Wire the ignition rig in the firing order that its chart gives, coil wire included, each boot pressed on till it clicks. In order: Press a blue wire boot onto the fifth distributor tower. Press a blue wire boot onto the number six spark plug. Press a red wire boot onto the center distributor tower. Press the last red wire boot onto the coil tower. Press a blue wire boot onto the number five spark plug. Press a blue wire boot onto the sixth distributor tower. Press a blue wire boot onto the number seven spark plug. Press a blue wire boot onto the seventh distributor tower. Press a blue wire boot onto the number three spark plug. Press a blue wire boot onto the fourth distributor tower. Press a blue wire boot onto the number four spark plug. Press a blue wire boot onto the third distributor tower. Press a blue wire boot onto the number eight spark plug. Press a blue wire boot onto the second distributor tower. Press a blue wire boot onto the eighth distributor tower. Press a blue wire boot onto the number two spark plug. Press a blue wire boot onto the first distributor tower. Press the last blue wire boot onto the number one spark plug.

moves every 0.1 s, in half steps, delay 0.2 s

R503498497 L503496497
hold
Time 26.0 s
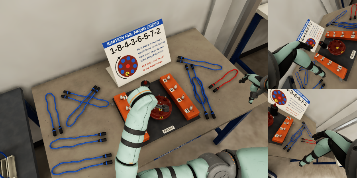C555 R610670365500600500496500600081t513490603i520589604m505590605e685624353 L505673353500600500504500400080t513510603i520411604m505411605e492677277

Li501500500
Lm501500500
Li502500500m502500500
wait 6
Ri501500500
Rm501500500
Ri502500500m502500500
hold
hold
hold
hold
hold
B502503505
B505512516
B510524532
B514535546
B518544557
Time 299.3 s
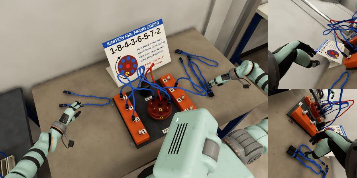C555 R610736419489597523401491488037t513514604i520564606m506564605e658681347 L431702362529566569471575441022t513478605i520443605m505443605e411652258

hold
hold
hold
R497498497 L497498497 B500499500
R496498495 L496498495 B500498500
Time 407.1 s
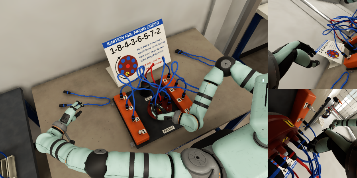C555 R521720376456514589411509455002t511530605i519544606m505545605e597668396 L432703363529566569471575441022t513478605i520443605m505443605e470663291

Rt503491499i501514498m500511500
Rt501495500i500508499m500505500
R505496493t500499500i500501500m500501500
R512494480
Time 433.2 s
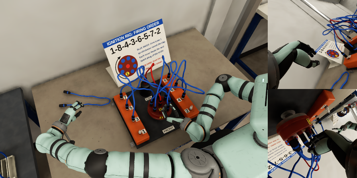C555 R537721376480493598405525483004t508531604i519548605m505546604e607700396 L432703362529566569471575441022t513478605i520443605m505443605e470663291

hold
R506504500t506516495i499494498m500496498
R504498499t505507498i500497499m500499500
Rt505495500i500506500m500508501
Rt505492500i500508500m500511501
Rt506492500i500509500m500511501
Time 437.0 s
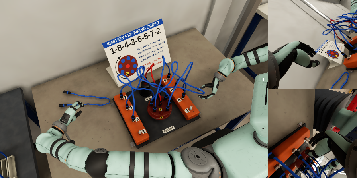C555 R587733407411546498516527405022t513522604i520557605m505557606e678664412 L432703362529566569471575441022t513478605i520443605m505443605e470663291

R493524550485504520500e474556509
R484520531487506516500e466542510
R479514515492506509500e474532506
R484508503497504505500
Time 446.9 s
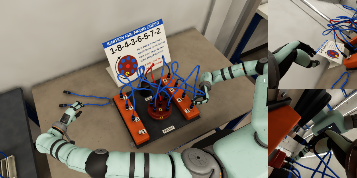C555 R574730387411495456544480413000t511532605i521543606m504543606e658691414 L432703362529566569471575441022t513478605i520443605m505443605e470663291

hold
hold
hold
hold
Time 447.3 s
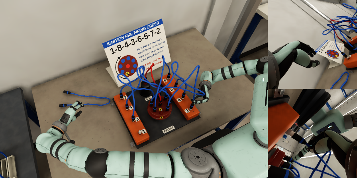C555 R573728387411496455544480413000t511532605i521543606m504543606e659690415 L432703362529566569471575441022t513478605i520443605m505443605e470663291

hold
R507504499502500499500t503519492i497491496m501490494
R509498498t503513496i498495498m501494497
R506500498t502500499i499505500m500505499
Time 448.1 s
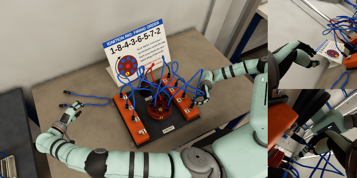C555 R574728387411496456544480413014t512526605i520552606m506553605e660689415 L432703362529566569471575441022t513478605i520443605m505443605e470663291

Rm500500501
Rt500501501i500499500
R506498500
R519498507m500499500
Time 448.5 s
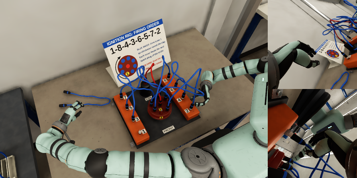C555 R574728387411496455544480413024t513521605i520557606m505558605e660689415 L432703362529566569471575441022t513478605i520443605m505443605e470663291

R534496516502500499500
R546492521509502492500
R553488523517504486500
R553480523523506484500
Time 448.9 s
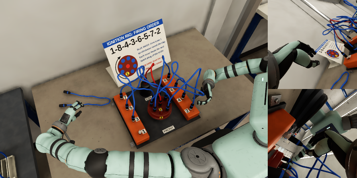C555 R580728390410500456543481412023t513522605i520557605m505557605e665686415 L432703362529566569471575441022t513478605i520443605m505443605e470663291

R549476521526506481500
R546476521526506478500e538430492
R545476520526504478500
R542478519527504480500
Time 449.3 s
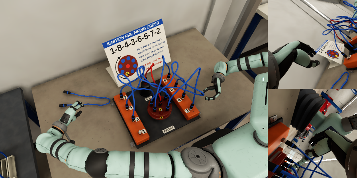C555 R591724395410521463536493407023t513522605i520557605m505557605e677672413 L432703362529566569471575441022t513478605i520443605m505443605e470663291

R541480518527506480500
R540482516526506478500
R536488514526504478500
R527500511523504481500
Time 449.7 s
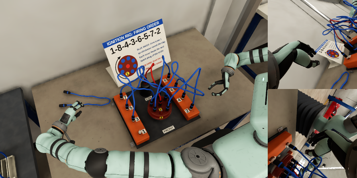C555 R600721400413542474532507405023t513522605i520557605m505557605e685659408 L432703362529566569471575441022t513478605i520443605m505443605e470663291

R516510507517504486500
R508508504509502492500
hold
hold
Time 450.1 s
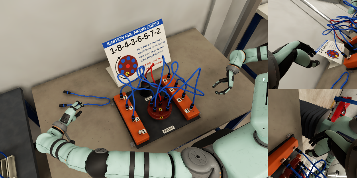C555 R604723402418554483530516406023t513522605i520557605m505557605e688655406 L432703362529566569471575441022t513478605i520443605m505443605e470663291

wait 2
R504498499 L504496499
R506498500 L506496500 B500501500
R506498500 L508496501 B500503500
R508498501 L508496501 B500504500
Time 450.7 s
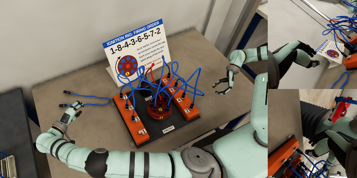C555 R604723402418554482530516406023t513522605i520557605m505557605e688655406 L432703363529566569471575441022t513478605i520443605m505443605e470662291

R508496501 L508498501 B500505500
R510496502 L513498503 B500506500
R514498504 L514496504 B500506500
R515498506 L515496506 B500507500
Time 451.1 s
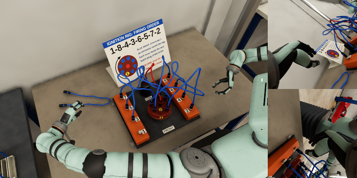C555 R604723402418554483530516406023t513522605i520557605m505557605e687655404 L432703362529566569471575441022t513478605i520443605m505443605e468661289

R516498507 L518496506 B500508500
R519498507 L518496506 B500509500
R519498507 L519496507 B500510500
R519498507 L522498508 B500511500
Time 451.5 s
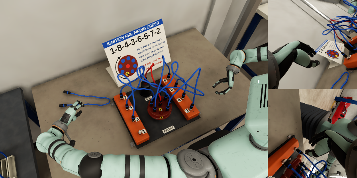C555 R605723402418554482530516406023t513522605i520557605m505557605e686655402 L432703363529566569471575441022t513478605i520443605m505443605e465659286

R522496508 L522498508 B500512500
R523496509 L523496509 B500513500
R523498509 L525496508 B500513500
R525498511 L526496509 B500513500
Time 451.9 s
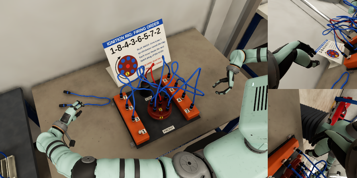C555 R604723402418554483530516406023t513522605i520557605m505557605e683655398 L432703363529566569471575441022t513478605i520443605m505443605e461657282

R527498511 L527496511 B500514500
R529498512 L529496512 B500515500
R527498511e500492497 L529496510 B500515500
R527498511e500492497 L529498510 B500516500
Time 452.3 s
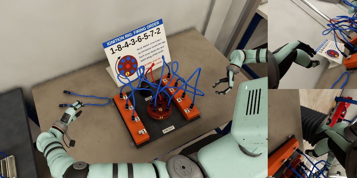C555 R605723403418554483530516406023t513522605i520557605m505557605e680655393 L432703363529566569471575441022t513478605i520443605m505443605e456655277

R529496512e508498494 L529496512 B500516500
R529496512 L529496512 B500516500
R532498513 L532496513 B500517500
R532500513 L534496513 B500517500
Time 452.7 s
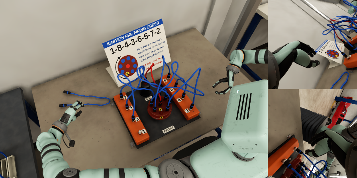C555 R604723402418554483530516406023t513522605i520557605m505557605e675654389 L432703363529566569471575441022t513478605i520443605m505443605e450653273

R530498514 L532496513 B500517500
R530498514 L532496513 B500517500
R532498513 L532498513 B500517500
R532498513 L530498511 B500517500
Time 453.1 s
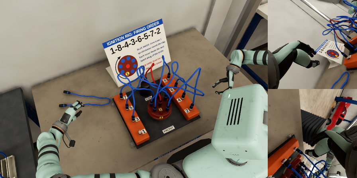C555 R604723402418554483530516406023t513522605i520557605m505557605e670654384 L432703363529566569471575441022t513478605i520443605m505443605e443652268

R530498514 L530496511e501492510 B500517500
R529498512 L532496513 B500517500
R530498511 L530496514 B500516500
R530498511 L529496512 B500516500
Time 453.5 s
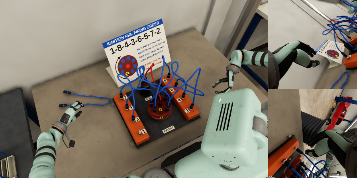C555 R604723402418554482530516406023t513522605i520557605m505557605e664654380 L432703362529566569471575441022t513478605i520443605m505443605e437651266

R529498512 L530496511 B500516500
R527496511 L529496510 B500515500
R526496509 L526496509 B500514500
R525498511 L527496511 B500514500
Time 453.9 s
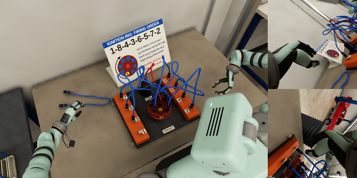C555 R604723402418554482530515406023t513522605i520557605m505557605e659655376 L432703362529566569471575441022t513478605i520443605m505443605e431651263

R525498511 L527496511 B500514499
R523498509 L523498509 B500513499
R522498508 L521498509 B500512500
R521498509 L521496509 B500512501
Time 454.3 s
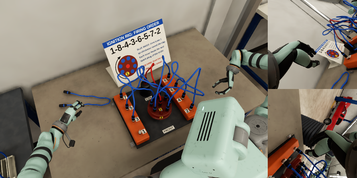C555 R604723402418554483530515406023t513522605i520557605m505557605e654655373 L432703363529566569471575441022t513478605i520443605m505443605e425650262

R521498509 L521496506 B500511500
R518498506 L519498505 B500510500
R517498504 L518498506 B500509500
R515496506 L515496506 B500508500
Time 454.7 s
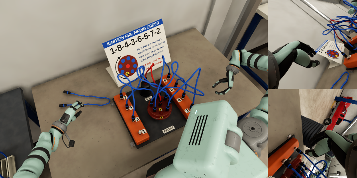C555 R604723402418554483530515406023t513522605i520557605m505557605e649656372 L432703362529566569471575441022t513478605i520443605m505443605e421651260

R512496505 L514496504 B500507500
R511498504 L513496503 B500506500
R510498502 L511498504 B500505500
R508498501 L510498502 B500505500
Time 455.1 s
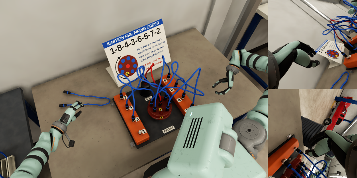C555 R604723402418554483530515406023t513522605i520557605m505557605e646656371 L432703362529566569471575441022t513478605i520443605m505443605e418651260

R507498502 L507496499 B500504500
L504496499
R504498499 B500501500
R504498499
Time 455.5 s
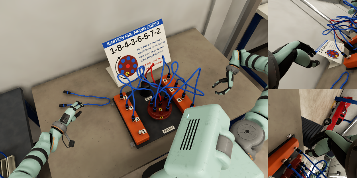C555 R603723402418554483530516406023t513522605i520557605m505557605e645657370 L432703362529566569471575441022t513478605i520443605m505443605e416651259

hold
hold
hold
L500496500500500497500
L501494504498496488500
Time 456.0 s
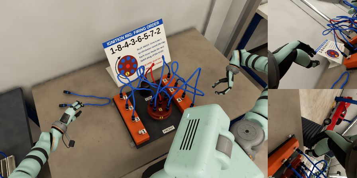C555 R604723402418554483530516406023t513522605i520557605m505557605e644656370 L432703362529566569471575441022t513478605i520443605m505443605e416651259

L502490514495492478500
L501484523492488465500
L500480531489484449500
L501480538486480433500
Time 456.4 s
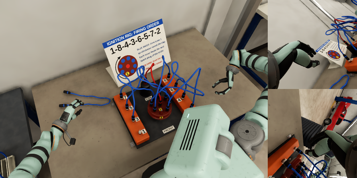C555 R604723402418554483530516406023t513522605i520557605m505557605e644656370 L432700367538562568492576436022t513478605i520443605m505443605e416651262

L499480545486476421500
L496482551484474406500
L491486555482472392500
L488492554481470380500
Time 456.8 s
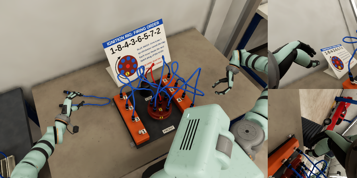C555 R604723402418554483530516406023t513522605i520557605m505557605e644656370 L432696376557543570540560430022t513478605i520443605m505443605e415655268

L485504554480470368500
L484518553481468356500
L484532550482468348500
L486544546484466341500
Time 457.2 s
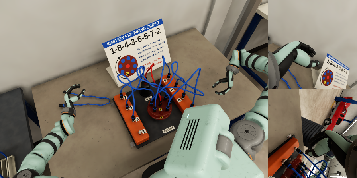C555 R604723402418554483530516406023t513522605i520557605m505557605e644656370 L429696389559492581579484441022t513478605i520443605m505443605e415663276

L485550544490460339500e509562539
L487552540494456338500e514568538
L490558535497454338500e517566536
L499566527497452341500e521566535
